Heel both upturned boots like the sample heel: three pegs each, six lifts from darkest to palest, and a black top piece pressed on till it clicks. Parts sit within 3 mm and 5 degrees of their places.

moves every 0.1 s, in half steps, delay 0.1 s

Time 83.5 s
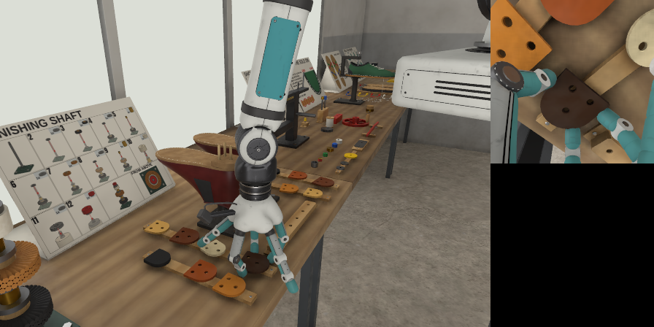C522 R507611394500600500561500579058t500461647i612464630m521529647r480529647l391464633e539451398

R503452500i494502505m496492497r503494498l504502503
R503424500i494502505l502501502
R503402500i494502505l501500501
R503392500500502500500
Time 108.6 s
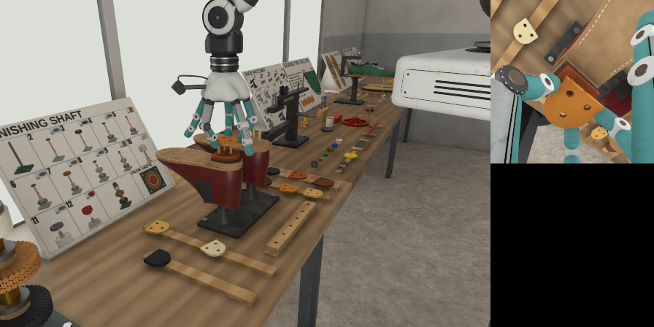C522 R492559435499600500566500575050t500467647i594470644m519526647r480527646l406470644e560421420

R503518500
R503518500
R503516500
R503510500
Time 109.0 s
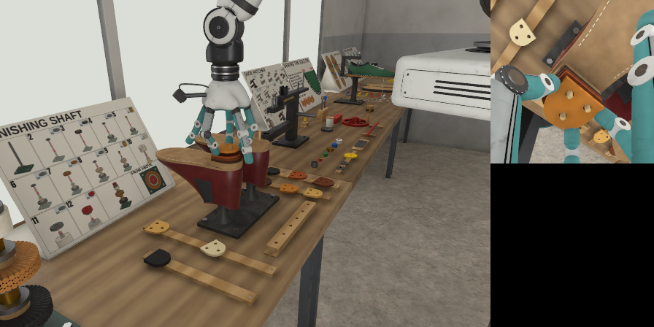C522 R492564435499600500567500574050t500467647i594470644m519526647r480527646l406470644e558423420

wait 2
Rt500507497i504499497m497494498r502496499
Rt500502499i502499499m499498499r501499499
R503500500t500499500i501500500m500501500r500501500
Rr499501500
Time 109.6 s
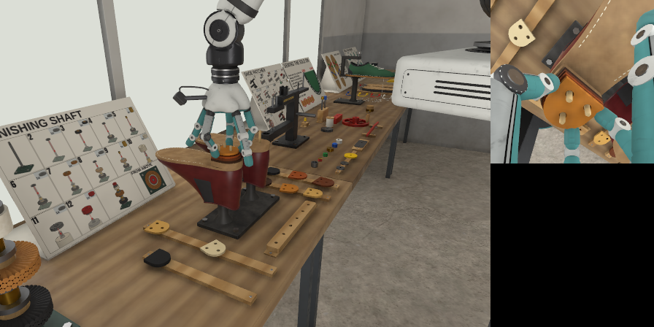C522 R492565435499600500567500574052t500466647i594470644m520527647r480527645l406470644e557424420

Rt500499500m501501500
R503496500r499501500
R503476500t500497500i504498497m503503500r498503500l496499497
R497454497t500494500i509497494m504505500r496506501l491497494
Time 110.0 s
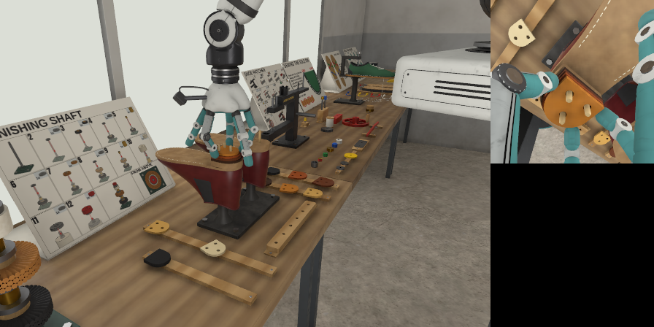C522 R492564435499600500567500574055t500464647i595470643m520528647r479528646l406470644e557424420

R466452493500496500500t500495500i513496491r497504501l489496492
R431464486499494499500t500498500i512496491l488496491
R405484484499492499500i508497493l490497492
R395498482500490500500i506498494l492498494
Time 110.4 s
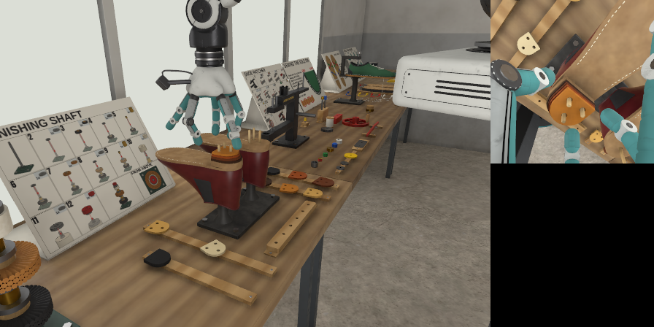C522 R482556433500600500565500576066t500459647i607465634m524533647r476533647l394465635e557423419

R393504480501490501500
R396508480501490501500i503499497l498499498
R412532483500492500500
R428560486500494503500
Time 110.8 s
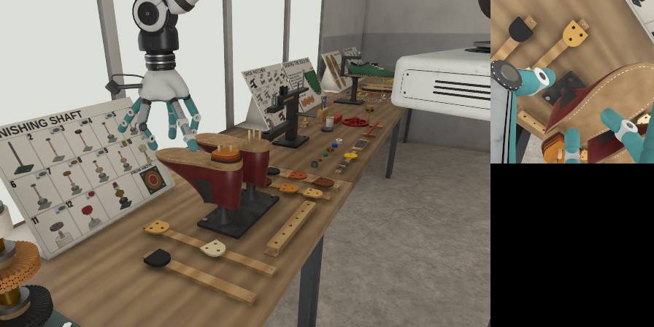C522 R458558430501600500559499581066t500459647i612464630m524533647r476533647l388464630e545438417

R458586492500496503500l499500499
R485602498
R500610500
R504610502
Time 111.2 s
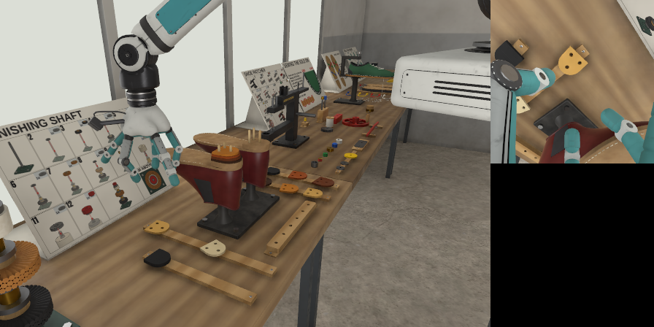C522 R450578428501600500557499582066t500459647i613463629m524533647r476533647l387464629e536459417

R504606502
R507602502
R503578500
R503552500
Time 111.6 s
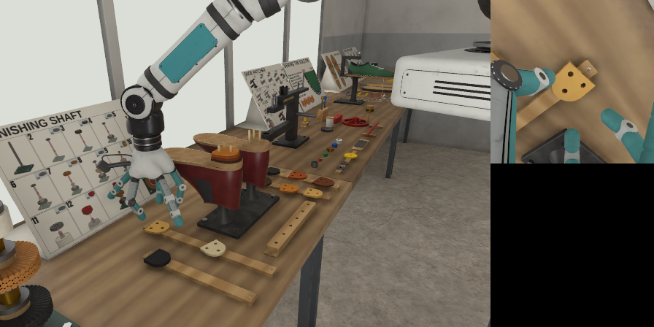C522 R450601428501600500557499582066t500459647i613463629m524533647r476533647l387464629e533477417

R503524500
hold
hold
hold
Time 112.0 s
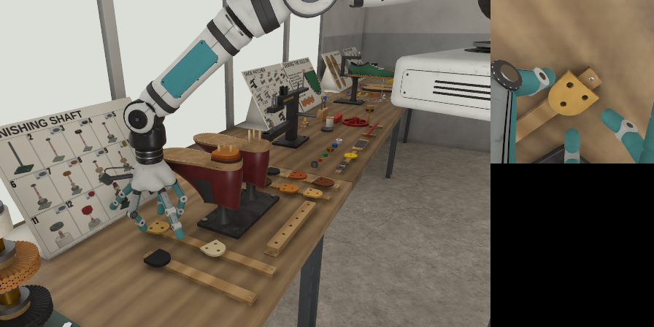C522 R450606428500600500557500582066t500459647i613463629m524533647r476533647l387464629e532483417

R501516499t500502500m498498500r501499500
R501532499t500506500m496495500r503496500
R504524499t500509500m495493500r505493500
R503504500t500510500m494492500r506491500
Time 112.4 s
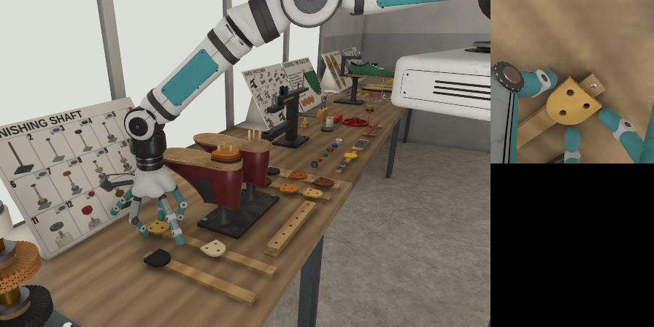C522 R450611428500600500557500582059t500463647i613463629m522530647r478531647l387464629e532488417

Rt500510500m493491500r507491500
Rt500501499m499499499r502498499
Rt500505497i499500502m498497497r502498498l502500502
R503496500t500509496i495502504m496494496r503495497l505501505
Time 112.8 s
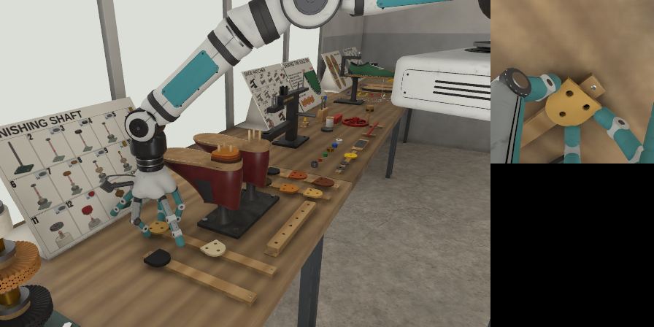C522 R450610428500600500557500582049t500468648i613463629m519526648r481526648l387464629e532488417

R503476500t500511496i494502505m496493497r503494497l506502505
R503450500t500510496i492503507r503493497l506502505
R504422499500502500500i495502504l506502505
R504402499500504500500i497501502l506502505
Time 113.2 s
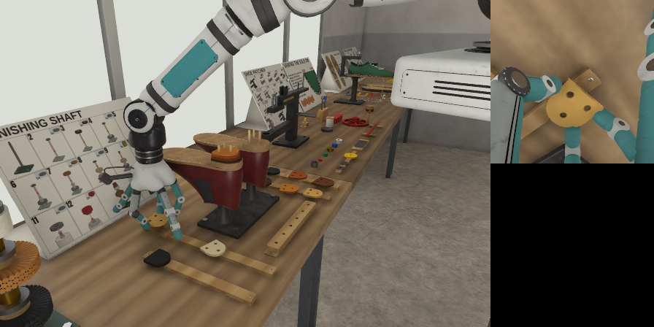C522 R450604428500600500557500582047t500469647i603467638m518526646r482526646l394465635e532483417

R501390499i498500501m497493498l506502505
R503388500500504500500l506502504
R503388500i502499499m498493498l502501502
R506388500499504499500
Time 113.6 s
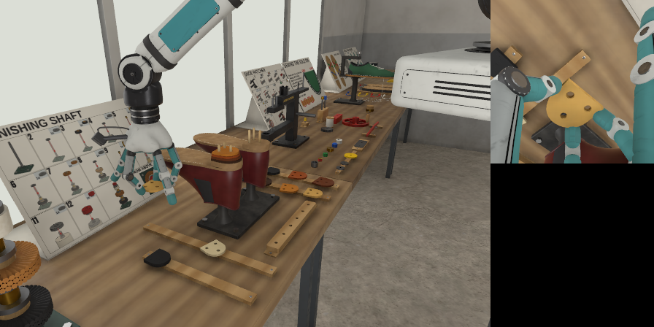C522 R450580428499600500560500580047t500469646i597468642m518526646r482526646l401468640e535464417

R515392502l502501501
R534400505499504499500
R563428510500504500500
R590458516501504499500i499500500r502492498l503501502
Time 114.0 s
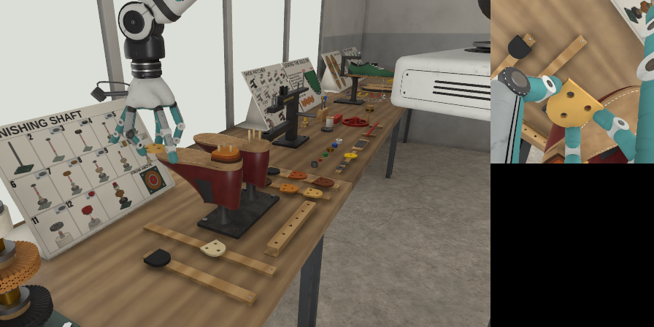C522 R454559429499600500562501579047t500469646i600467640m518525646r482526646l403469642e541446417

R605486518500504497500
R608502518499504499500i498501501l503501501
R608510518i496502503r502492497l501500500
R601508517500502500500i495502503l501500500
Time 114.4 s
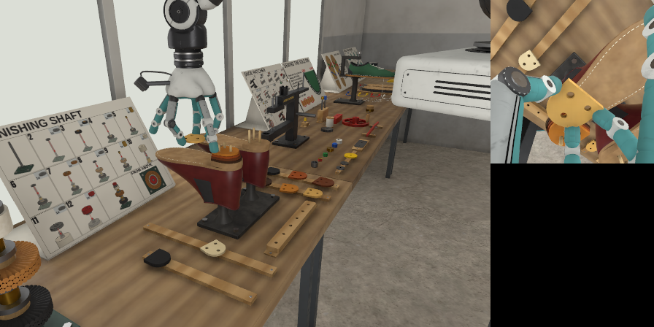C522 R477557433499600500564501577046t500469646i598468641m518525646r481526647l407470643e552429418

R579506513i497501502m499495498l503501501
R553504508501502499500
R528502504i499500500l504501502
hold
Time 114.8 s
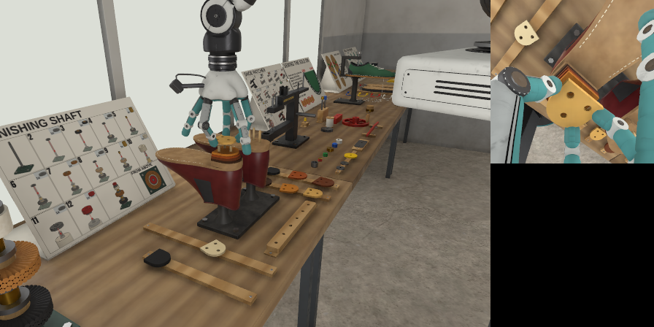C522 R492558435499600500565500576046t500469646i594469643m517524646r481526646l409471644e560421419

hold
Ri498501501
R503498500
R504504502499504499500i497501501r501491497
R504510502497506497500
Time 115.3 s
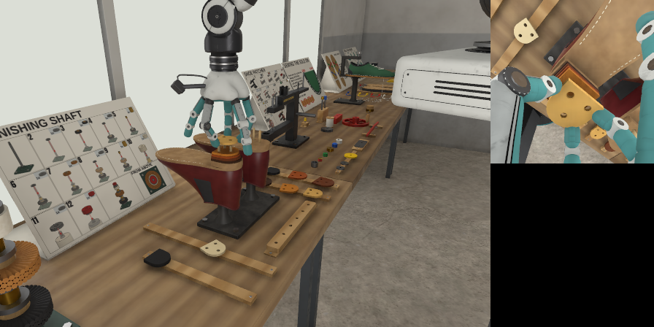C522 R492558435500600500565500576046t500469646i592470644m517524646r481526646l411471646e560421419

R503512500
R501512499
R503512497
R503512500i499500500r505494497
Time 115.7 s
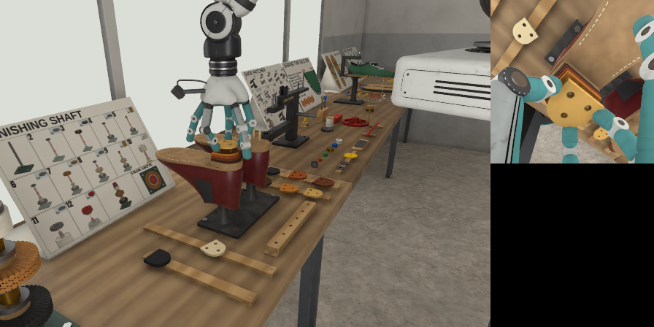C522 R492561435501600499567500574046t500469646i590471645m518524646r479524646l411471646e558423420

R503508500
hold
hold
hold
